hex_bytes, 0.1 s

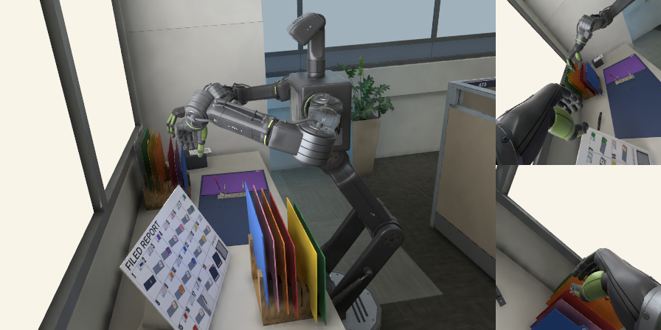R -304 435 1407, -39 91 -12, -87 -41 -27, 12, tips 15 33 124, 21 60 125, 4 61 126, -12 61 121, -27 63 109. L -178 383 1083, -10 97 23, 38 25 -89, 29, tips 15 -25 124, 21 -69 125, 4 -69 125, -12 -70 122, -27 -72 109. Base. Camera 775, -3 38 92, 100 7 0

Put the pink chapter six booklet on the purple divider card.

8078007FE800800800DEB8008008008008008008008008008008008008008008008008077FF800800800B2E8008008008008008008008008008008008008008008007A98A87F7
